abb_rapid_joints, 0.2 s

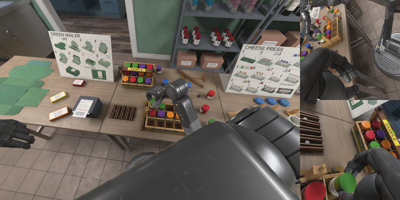R joints -3 9 3 132 -161 91 170, 360 -210 920, 3 0 -100, 95 30 3, 34, tips 15 21 124, 24 70 125, 6 70 126, -10 43 56, -22 42 51. L joints 115 75 -122 105 -48 77 90, 333 321 1047, 0 0 -100, 33 94 0, 10, tips 15 -34 125, 24 -60 125, 6 -59 125, -10 -40 66, -21 -39 59. Torso joints 379. Base. Head -27 56. Camera 54 -30 1460, 50 -26 -83, -45 -89 0
T_ROB_R: MoveAbsJ [-2.9,8.6,3.1,132.3,-160.9,91.4,169.6], vmax, fine, tool0;
T_ROB_R: g_MoveTo 34.0;
T_ROB_R: Set_thumb [15.4,21.5,124.3];
T_ROB_R: Set_index [24.0,70.5,125.1];
T_ROB_R: Set_middle [6.1,70.4,125.6];
T_ROB_R: Set_ring [-9.9,43.0,55.7];
T_ROB_R: Set_little [-21.7,41.6,51.0];
T_ROB_L: MoveAbsJ [114.6,74.6,-122.4,104.5,-48.2,76.9,90.5], vmax, fine, tool0;
T_ROB_L: g_MoveTo 10.4;
T_ROB_L: Set_thumb [15.0,-33.8,124.6];
T_ROB_L: Set_index [24.0,-59.5,125.0];
T_ROB_L: Set_middle [6.1,-59.0,125.3];
T_ROB_L: Set_ring [-9.9,-40.4,65.9];
T_ROB_L: Set_little [-21.5,-39.2,59.4];
Set_torso [379.4];
Set_base [0.0,0.0,0.0];
Set_head [-27.0,56.0];

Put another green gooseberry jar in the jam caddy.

T_ROB_R: MoveAbsJ [-5.5,7.9,3.0,129.6,-161.6,86.2,167.9], vmax, fine, tool0;
T_ROB_R: g_MoveTo 19.2;
T_ROB_R: Set_thumb [16.1,38.3,120.7];
T_ROB_R: Set_index [22.8,61.8,123.1];
T_ROB_R: Set_middle [6.0,61.6,123.0];
T_ROB_R: Set_ring [-10.1,43.3,55.6];
T_ROB_R: Set_little [-21.2,41.2,51.9];
T_ROB_L: MoveAbsJ [114.6,74.6,-122.4,104.5,-48.2,77.0,90.4], vmax, fine, tool0;
T_ROB_L: g_MoveTo 10.3;
T_ROB_L: Set_thumb [15.0,-34.7,124.5];
T_ROB_L: Set_index [24.0,-59.6,125.0];
T_ROB_L: Set_middle [6.1,-58.9,125.3];
T_ROB_L: Set_little [-21.3,-39.2,59.3];
Set_base [0.1,0.0,0.0];
